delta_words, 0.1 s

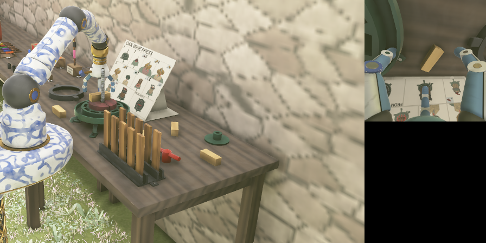R -325 682 1894, -2 99 11, -22 -11 97, 127, tips 0 -69 147, 62 36 147, -63 36 147. Base. Camera 764, 3 39 92, 100 -8 0

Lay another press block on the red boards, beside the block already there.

R down 6 tipaway 1 close 16t500511500i501500500m500500500 B500500500
